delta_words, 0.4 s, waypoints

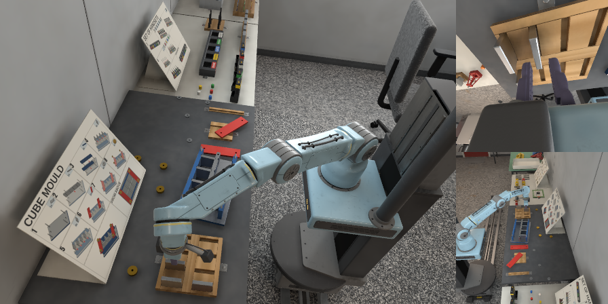R -64 845 404, 0 100 1, 9 -1 100, 22. Base. Camera 928, 7 71 70, 100 -10 0

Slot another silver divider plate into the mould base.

R left 1 down 32 away 1 tipaway 0 B500500500
